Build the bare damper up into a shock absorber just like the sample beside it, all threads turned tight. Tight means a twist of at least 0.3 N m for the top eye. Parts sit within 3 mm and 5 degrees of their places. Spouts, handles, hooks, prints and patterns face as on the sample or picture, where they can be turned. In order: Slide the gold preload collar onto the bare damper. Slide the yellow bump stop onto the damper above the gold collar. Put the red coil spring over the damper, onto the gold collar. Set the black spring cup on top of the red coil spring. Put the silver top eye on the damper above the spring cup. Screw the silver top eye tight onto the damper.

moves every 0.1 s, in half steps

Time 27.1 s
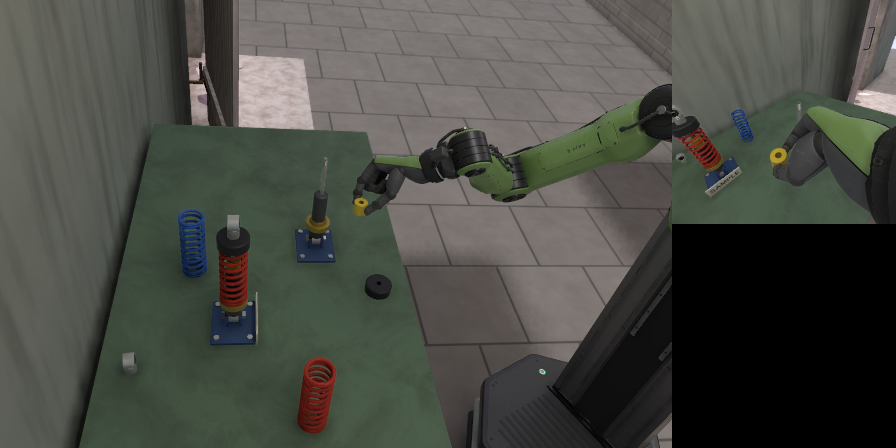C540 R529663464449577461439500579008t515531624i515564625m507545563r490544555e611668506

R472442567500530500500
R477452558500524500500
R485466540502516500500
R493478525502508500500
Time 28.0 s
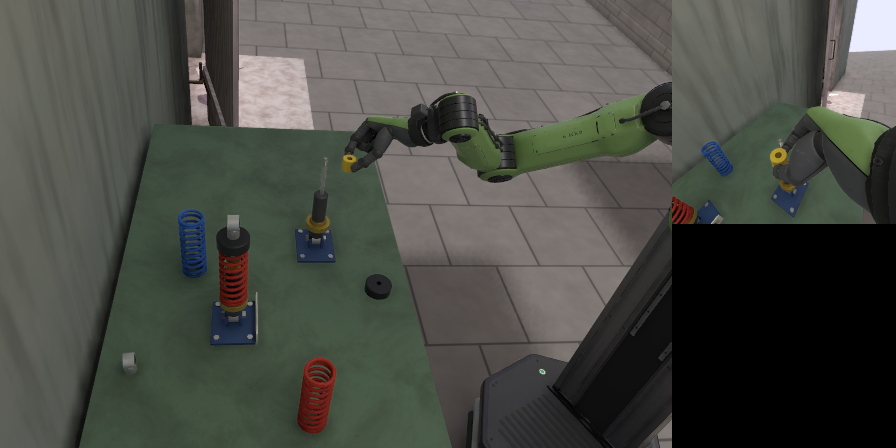C540 R522649480441577474459500591008t515531624i515564625m507545563r490544555e604659509

R484500516500504500500
R473500527500506502500
R463502538500508502500
R461504541500510500500
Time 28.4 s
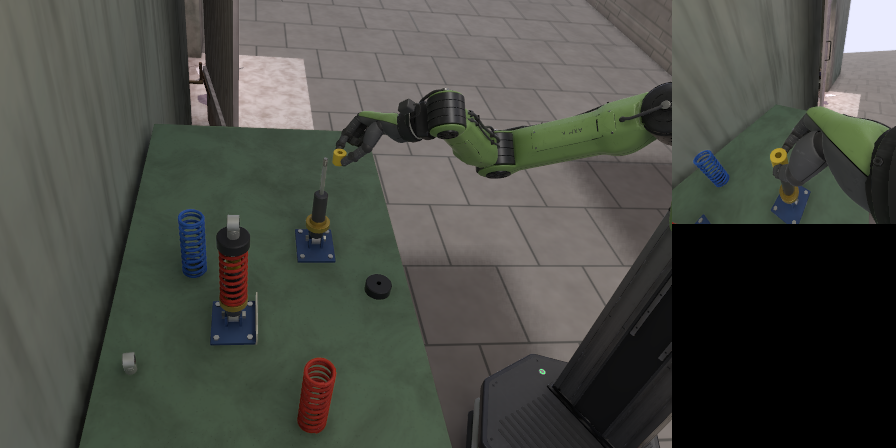C540 R516650486440576477463499593008t515531624i515564625m507545563r490544555e603657510

R465508536500508500500
R479512522
R495516507
R502516502
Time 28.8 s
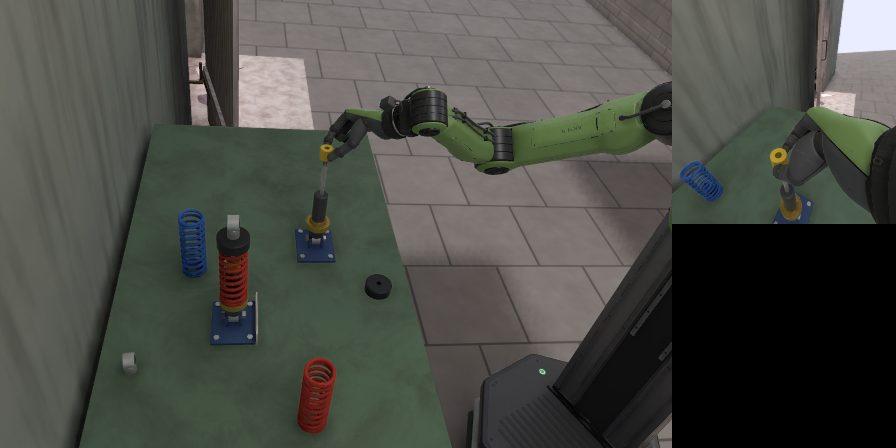C540 R511652491439576479466499594008t515531624i515564625m507545563r490544555e602655511

R500510500
R500506500
hold
hold
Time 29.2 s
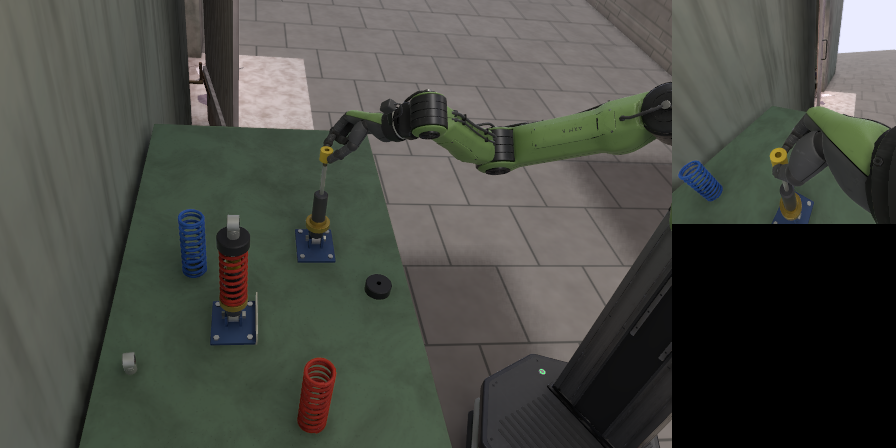C540 R511653491439576479466499594008t516531624i515564625m507545563r490544555e603656512

R500512500502498500500
R500524500
R500540498502496498500
R500554498502496496500t500523491i505476490
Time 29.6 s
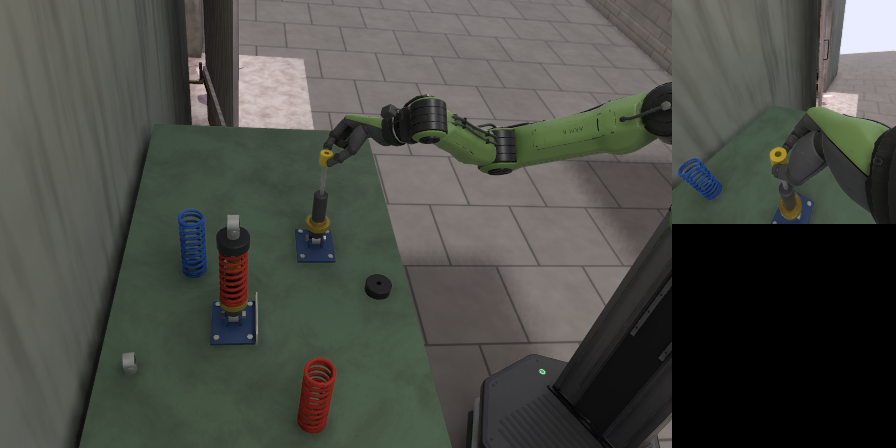C540 R511657491439576478464498593008t517531624i515564625m507545563r490544555e605657513

R498564500502494496500
R498564500502494498500
R498564500500494498500
R496564500502494496500t501520493i496474489
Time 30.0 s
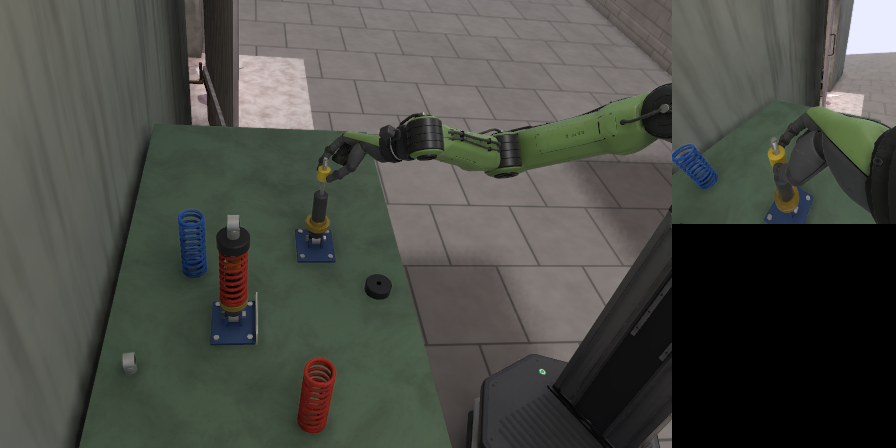C540 R512666491440576477461497592007t516533623i524565626m507545563r490544555e609661515

R496554500502494496500
R498540502502496498500
R500528502
R500520500500498500500
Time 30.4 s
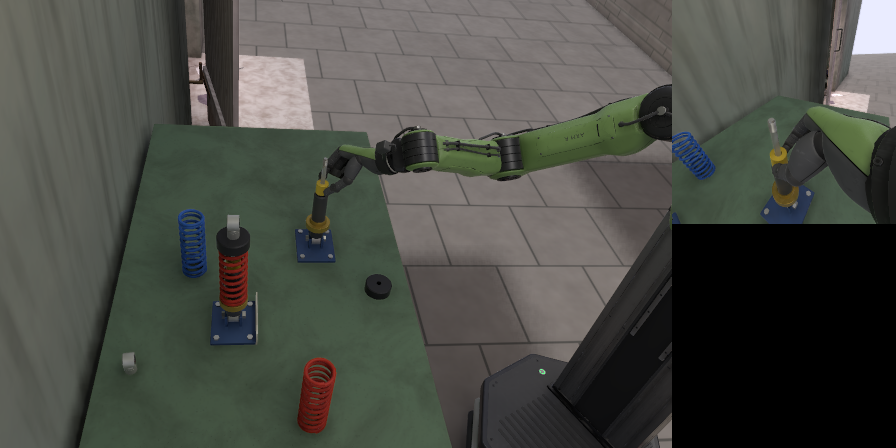C540 R511675491441577475457497590008t517532624i515564625m507545563r490544555e611663516

hold
hold
hold
Rt500511497i502487496
R500506500t501500500i500499500
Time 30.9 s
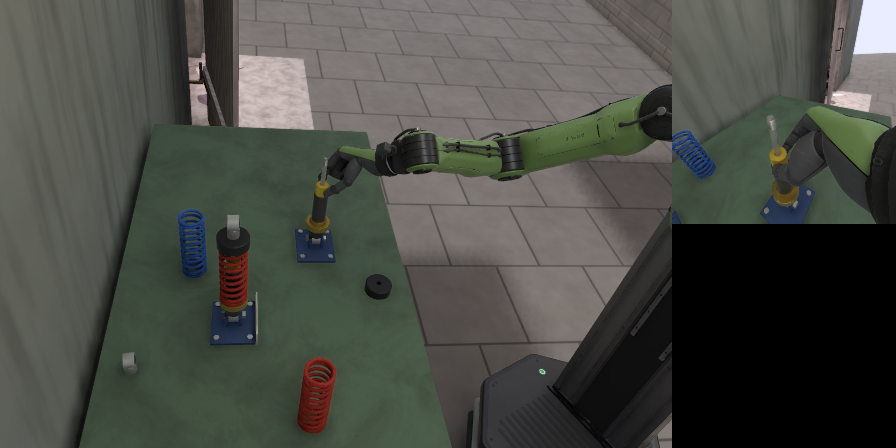C540 R511676491441577474457497590009t517531624i515565625m507545563r490544555e612663516

R500504498t500499500i500501500
R500502498t500498500i500503500
R506494501500502498500t499497500i500503500
R512486503500506498500t499492500i500507500m500499503r500499502
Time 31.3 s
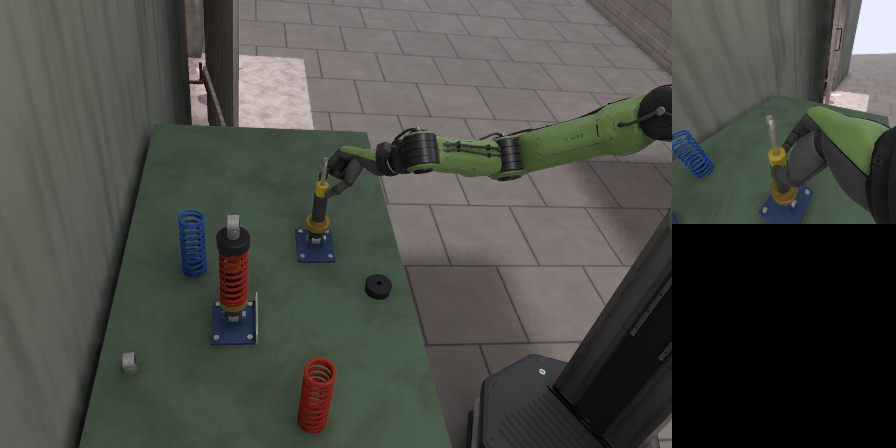C540 R512675491442578476458497591014t517528624i515568625m507545563r490544556e612663516

R525468509500512500500t498492500i500505500m500499506r500499505
R540456505500514502500t499495500m500500506r500499505
R550462474498500504500t499490500i500509500m500500506r500499505
R550480438498484504500t499483500i500517500m500500505r500499505
